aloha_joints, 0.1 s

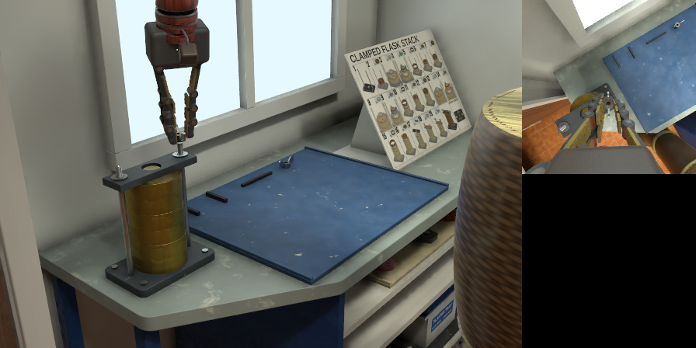R joints -26 23 35 84 -18 32 65, 619 243 246, 20 -8 -98, -39 -92 0, 18. Torso joints 445. Base. Camera -200 819 568, 68 -63 -38, -69 -73 -3
[-0.462, 0.400, 0.604, 1.461, -0.317, 0.550, 1.127, 0.14, 0.445, 0.000, 0.000, 0.000]

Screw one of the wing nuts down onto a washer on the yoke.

[-0.462, 0.406, 0.606, 1.457, -0.319, 0.547, 1.129, 0.00, 0.445, 0.000, 0.000, 0.000]
